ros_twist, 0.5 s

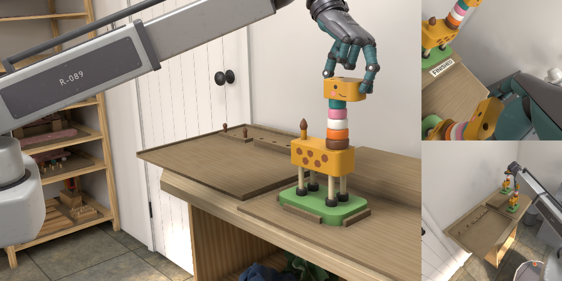R 699 -277 278, -18 -2 -98, 23 -97 -2, 69, tips 15 1 123, 24 85 123, 6 85 123, -8 29 64, -17 31 56. Base. Camera 102 -1016 447, 37 89 -27, 91 -40 -6

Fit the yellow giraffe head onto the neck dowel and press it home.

twist: {linear: {x: -0.002, y: 0.001, z: -0.028}, angular: {x: 0.00, y: 0.00, z: 0.00}}
gripper: {position: 0.054}
thumb: {thumb_x: 0.001, thumb_y: 0.003, thumb_z: 0.000}
index: {index_x: 0.000, index_y: 0.000, index_z: 0.000}
middle: {middle_x: 0.000, middle_y: 0.000, middle_z: 0.000}
ring: {ring_x: 0.000, ring_y: 0.000, ring_z: 0.000}
little: {little_x: 0.000, little_y: 0.000, little_z: 0.000}
cmd_vel: {linear: {x: 0.000, y: 0.000}, angular: {z: 0.000}}
